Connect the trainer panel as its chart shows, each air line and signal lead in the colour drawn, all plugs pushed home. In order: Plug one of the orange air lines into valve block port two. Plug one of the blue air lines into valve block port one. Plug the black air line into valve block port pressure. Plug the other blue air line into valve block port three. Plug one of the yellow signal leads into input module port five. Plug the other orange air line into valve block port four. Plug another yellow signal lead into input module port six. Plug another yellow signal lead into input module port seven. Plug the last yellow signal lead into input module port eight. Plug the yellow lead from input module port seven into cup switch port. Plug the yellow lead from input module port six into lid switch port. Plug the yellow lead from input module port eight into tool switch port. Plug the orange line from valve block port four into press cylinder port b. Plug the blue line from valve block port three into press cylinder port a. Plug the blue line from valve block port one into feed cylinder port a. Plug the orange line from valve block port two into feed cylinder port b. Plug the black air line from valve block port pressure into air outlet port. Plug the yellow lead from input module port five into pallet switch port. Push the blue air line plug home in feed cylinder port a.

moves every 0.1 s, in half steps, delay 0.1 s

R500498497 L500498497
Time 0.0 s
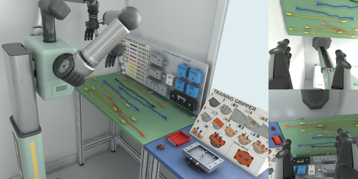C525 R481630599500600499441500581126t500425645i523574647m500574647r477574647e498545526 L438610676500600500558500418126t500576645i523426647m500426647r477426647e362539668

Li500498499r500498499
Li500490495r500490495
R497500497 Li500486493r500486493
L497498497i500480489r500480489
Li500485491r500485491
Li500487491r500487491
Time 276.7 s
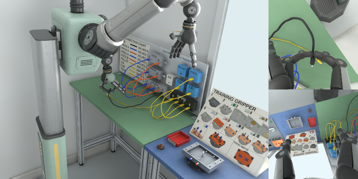C525 R565592541499600500451500587126t500425645i523574647m500574647r477574647e527514478 L477681623510599504403509525000t500510629i523397628m500492630r477399631e456580686

L579454455500534497500
L582450473499532498500e540456471
L588448485499532498500e527452486
L591450496499530498500e519456486
L591452503499528498500
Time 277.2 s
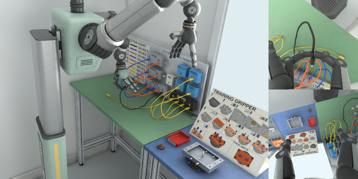C525 R565592541499600500451500587126t500425645i523574647m500574647r477574647e527513478 L498669616512599501415510551000t500510629i523397628m500492630r477399631e467569679

L592458514499526498500
L593468526499522498500
L593474536499520498500
L592478542499518498500e514480485
L592488542499514498500
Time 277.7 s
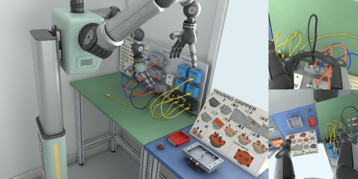C525 R565592541499600500451500587126t500425645i523574647m500574647r477574647e527514478 L527660624512599497429511570000t500510629i523397628m500492630r477399631e471562676

L594496538499512498500
L593510536500512497500
L590520536500510497500
L572530531
L554534527500504497500
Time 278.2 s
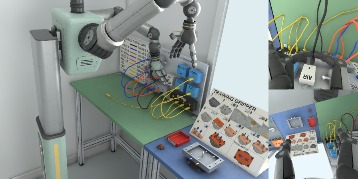C525 R565592541499600500451500587126t500425645i523574647m500574647r477574647e527514478 L551662632512599495436512576000t500510629i523397628m500492630r477399631e480566666

L536538523e524520468
L521538519502502499500e522522472
L513528515
L506518508
L504506505499500498500
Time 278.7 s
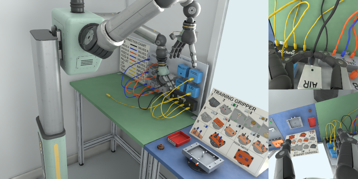C525 R565592541499600500451500587126t500425645i523574647m500574647r477574647e527514477 L559672638513599495438512577000t500510629i523397628m500492630r477399631e484571660

hold
hold
hold
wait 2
L495500504
hold
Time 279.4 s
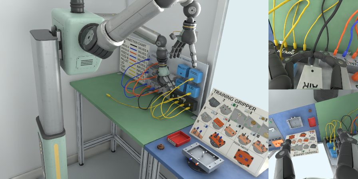C525 R565592541499600500451500587126t500425645i523574647m500574647r477574647e527514478 L560673638513599495438512577000t500510629i523397628m500492630r477398630e484571660

Lr500495495
Lr500495495
Lr500495495
L498498501r500495495
L501494504r500498498
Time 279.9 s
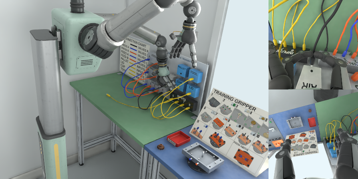C525 R565592541499600500451500587126t500425645i523574647m500574647r477574647e527514478 L560673638513599495438512577000t500510629i523397628m500492630r477394626e484571660

L503490510r500501501
L504488512
L505492511
L507498510
L507502510
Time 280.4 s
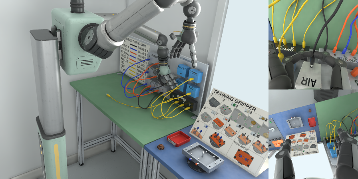C525 R565592541499600500451500587126t500425645i523574647m500574647r477574647e527514478 L562672641513599494438512577000t500510629i523397628m500492630r477394626e485571659

L505502506
L505498506502502499500
L504492509r500502502
L505486511502500496500
L507484510504500495500
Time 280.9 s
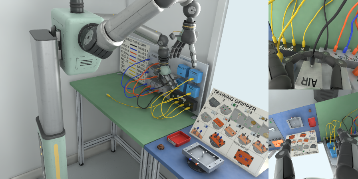C525 R565592541499600500451500587126t500425645i523574647m500574647r477574647e527514478 L563671642513599495439512578000t500510629i523397628m500492630r477396628e485571658

L507486510504500495500
L507488510502500496500
hold
L507494510500500497500
hold
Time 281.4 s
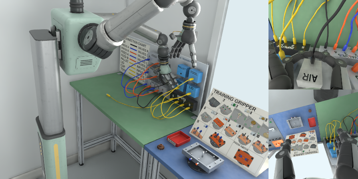C525 R565592541499600500451500587126t500425645i523574647m500574647r477574647e527514478 L563670642515599496440512579001t500511629i523397628m500492631r477396628e485570659

L504494509
hold
hold
L507494510502500496500
L509492513506502491500
L513492518506502491500
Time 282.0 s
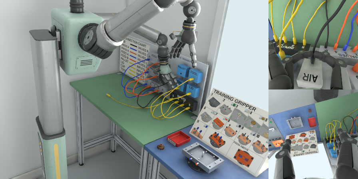C525 R565592541499600500451500587126t500425645i523574647m500574647r477574647e527514478 L563670642517599498441512580001t500511629i523397628m500492631r477396628e484570660

L517490520
L519492519502500496500
hold
hold
L512496513
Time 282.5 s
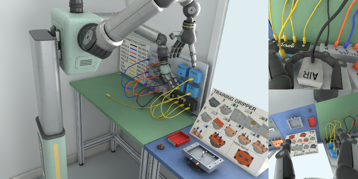C525 R565592541499600500451500587126t500425645i523574647m500574647r477574647e527514478 L564670643519598499442512580001t500511629i523397628m500492631r477396628e484570660

hold
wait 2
L509496513
L508494511
L507494510
hold
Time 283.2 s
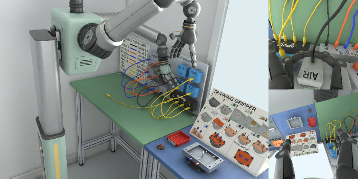C525 R565592541499600500451500587126t500425645i523574647m500574647r477574647e527514478 L564670643519598499442512580001t500511629i523397628m500492631r477396628e484570660

L507496510
L507498510
hold
L508496511
hold
hold
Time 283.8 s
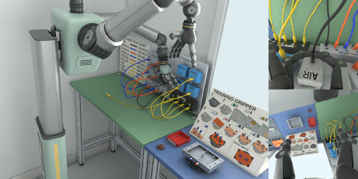C525 R565592541499600500451500587126t500425645i523574647m500574647r477574647e527514478 L564670643519598499442512580001t500511629i523397628m500492631r477396628e484570660

L508494511
L507492510
hold
L508492507
L509494506
L509496506
L508498507
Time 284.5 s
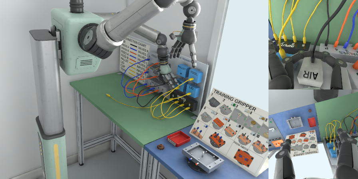C525 R565592541499600500451500587126t500425645i523574647m500574647r477574647e527514478 L564670643519598499442512580001t500511629i523397628m500492631r477396628e484570660

L506500508
L505500511
L505498511
L504496512
L504494512
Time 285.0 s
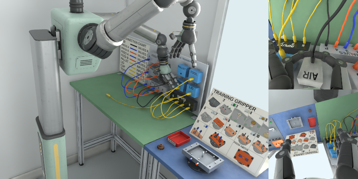C525 R565592541499600500451500587126t500425645i523574647m500574647r477574647e527514478 L564670643519598499442512580001t500511629i523397628m500492631r477396628e484570660

L508494511
L510494510
hold
hold
hold
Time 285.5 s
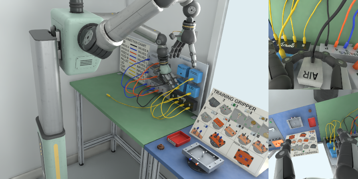C525 R565592541499600500451500587126t500425645i523574647m500574647r477574647e527514478 L564670643519598499442512580001t500511629i523397628m500492631r477396628e484570660

L506496508t500501500i500501501m500499500r500501501
L505496506t500505500m500494500
L501498504t500508500m500491500
L494500499t500508499m500492499
L488500494t500505499m500496499
L487498492t500501500m500499500
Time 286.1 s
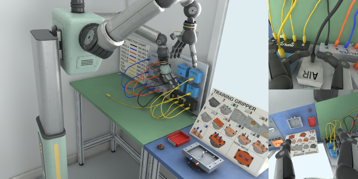C525 R566592541499600500451500587126t500425645i523574647m500574647r477574647e527514478 L565670643519598499442512580018t500519629i523397629m500483630r477397629e483570661

Lt500499500m500501500
hold
hold
hold
Lt500497500m500503500
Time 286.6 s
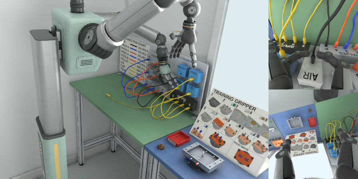C525 R565592541499600500451500587126t500425645i523574647m500574647r477574647e527514478 L564670642520598499442512580016t500518629i523397629m500484630r477397629e483570661

Lt500496500m500504500
Lt500496500m500504500
Lt500496500m500505500
Lt500497500m500504500
Lt500497500m500505500
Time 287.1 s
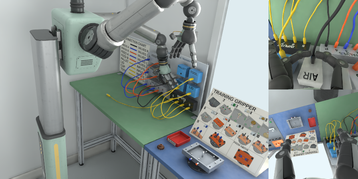C525 R565592541499600500451500587126t500425645i523574647m500574647r477574647e527514477 L564670642520598499442512580005t500513629i523397629m500490630r477397629e483570661

Lt500496500m500505500
Lt500496500m500505500
Lt500496500m500505500
Lt500499499m500502499
Lt500496497i500502502m500507496r500501501
Li500505504r500503503
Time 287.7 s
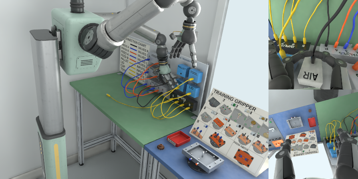C525 R565592541499600500451500587126t500425645i523574647m500574647r477574647e527514478 L564670642520598499442512580002t500511630i523397629m500492632r477397629e483570661

Li500505505r500504504
hold
Li500505503r500503503
Li500503502
Li500503502
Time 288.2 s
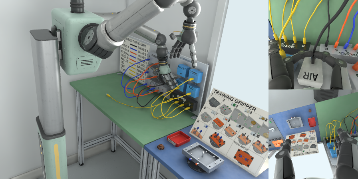C525 R565592541499600500451500587126t500425645i523574647m500574647r477574647e527514478 L564670642520598499442512580001t500511630i523405635m500492631r477403634e483570661

Li500502502
Lr500501501
hold
Li500501500
Li500495496r500495495
Li500489491
Lr500495495
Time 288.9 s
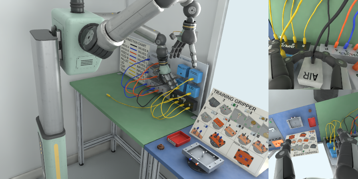C525 R565592541499600500451500587126t500425645i523574647m500574647r477574647e527514478 L564670642520598499442512580001t500511630i523405635m500492631r477402633e483570661

Lr500494495
hold
hold
Lr500496496
hold
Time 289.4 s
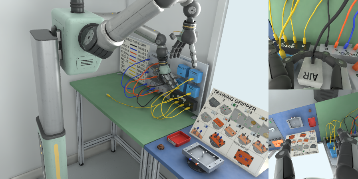C525 R565592541499600500451500587126t500425645i523574647m500574647r477574647e527514478 L564670642520598499442512580001t500511630i523397628m500492631r477397629e483570661

hold
Lr500497497
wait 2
L501498504
L505496506
L506496508
L510496510
L510496510
L510496510
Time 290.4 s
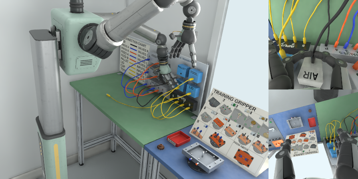C525 R565591541499600500451500587126t500425645i523574647m500574647r477574647e527514478 L564670643519598499442512580001t500511629i523397628m500492631r477397628e484570660

L510498510
L510500510
hold
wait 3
L508496511
L507494510
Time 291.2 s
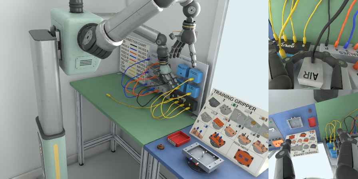C525 R565592541499600500451500587126t500425645i523574647m500574647r477574647e527514478 L564670643519598499442512580001t500512629i523397628m500492631r477397628e484570660

hold
L507496510
L507498510
L507500510
L508498511
